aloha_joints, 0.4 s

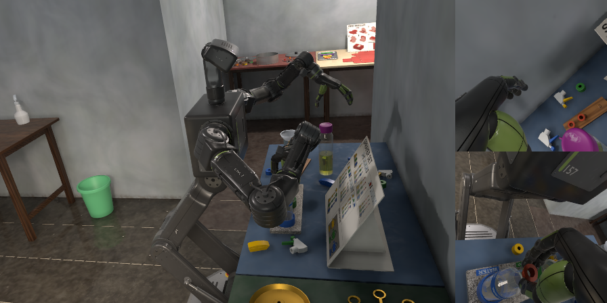R joints 67 51 -59 128 120 -92 -60, 256 -138 993, 0 0 -100, -75 66 0, 13, tips 15 33 124, 24 60 125, 7 61 124, -10 42 56, -22 42 51. L joints 67 67 -32 121 75 -90 32, 450 290 1117, 10 -2 -99, -97 21 -11, 96, tips 15 21 118, 21 -115 119, 4 -115 120, -13 -116 116, -29 -113 96. Torso joints 408. Base. Camera 358 -1289 1642, -22 89 -41, 98 19 -11
[1.163, 1.165, -0.565, 2.105, 1.306, -1.572, 0.561, 1.00, 0.015, 0.021, 0.118, 0.021, -0.115, 0.119, 0.004, -0.115, 0.120, -0.013, -0.116, 0.116, -0.029, -0.113, 0.096, 1.177, 0.891, -1.021, 2.235, 2.098, -1.600, -1.048, 0.13, 0.015, 0.033, 0.124, 0.024, 0.060, 0.125, 0.007, 0.061, 0.124, -0.010, 0.042, 0.056, -0.022, 0.042, 0.051, 0.408, 0.000, 0.000, 0.000]

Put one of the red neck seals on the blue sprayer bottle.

[1.163, 1.165, -0.565, 2.105, 1.306, -1.572, 0.560, 1.00, 0.015, 0.021, 0.118, 0.021, -0.115, 0.119, 0.004, -0.115, 0.119, -0.013, -0.116, 0.116, -0.029, -0.113, 0.096, 1.144, 0.899, -1.027, 2.217, 2.089, -1.590, -1.087, 0.00, 0.015, 0.039, 0.122, 0.023, 0.056, 0.123, 0.006, 0.057, 0.123, -0.011, 0.042, 0.057, -0.022, 0.042, 0.051, 0.408, 0.000, 0.000, 0.000]
